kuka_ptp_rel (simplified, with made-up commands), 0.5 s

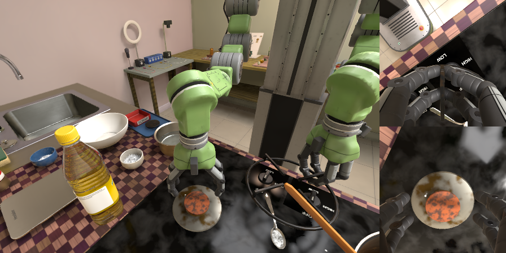R joints -21 21 47 35 133 130 23, 582 -9 59, 0 0 -100, -65 76 0, 92, tips 18 -54 147, 18 54 147, -18 54 147, -18 -54 147. L joints 1 -50 87 75 115 151 -8, 369 212 72, -4 3 -100, 55 84 0, 0, tips 19 6 146, 18 -9 146, -18 -5 145, -18 5 146. Torso joints 795. Base. Camera 797 192 444, -59 -58 -56, -68 74 -5

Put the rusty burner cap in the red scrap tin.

R: PTP_REL {A1 0.01, A2 0.91, A3 -3.77, A4 0.63, A5 2.25, A6 -3.57, A7 2.73}
L: PTP_REL {A1 -0.01, A2 0.02, A3 0.02, A4 -0.05, A5 0.02, A6 -0.02, A7 0.02}
